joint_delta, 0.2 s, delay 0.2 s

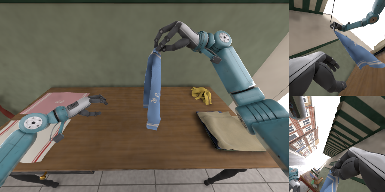R joints 77 25 -33 75 136 -68 -54, 515 -50 1301, -7 88 -48, -6 47 88, 0, tips 11 42 124, 21 45 124, 3 53 123. L joints 8 45 1 119 95 -40 -42, 479 213 1032, 47 -53 -71, -47 53 -71, 45, tips 15 -17 124, 21 -77 125, 4 -77 125. Torso joints 322. Base. Head 0 40. Camera 148 0 1387, 77 0 -64, 0 -100 0

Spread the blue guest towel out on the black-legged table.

R551434498359546339461500t510536479i497478487m502490495 L506498503488533477469499t500501500i500500500m500500500
